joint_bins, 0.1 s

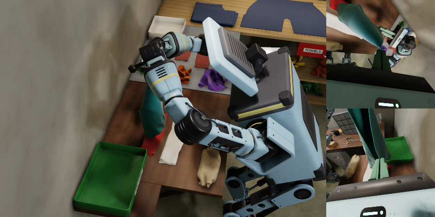R joints 114 36 -69 85 -44 61 -59, 559 -34 266, -10 92 -37, 99 13 5, 2. L joints 155 29 -92 78 -42 80 74, 518 49 410, 1 -60 -80, 31 -76 57, 2. Torso joints 353. Base. Camera 260 1348 1387, 13 -74 -67, -98 -20 3

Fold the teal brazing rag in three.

133 128 125 128 124 130 133 0 129 125 128 125 122 133 116 0 128 128 128 128
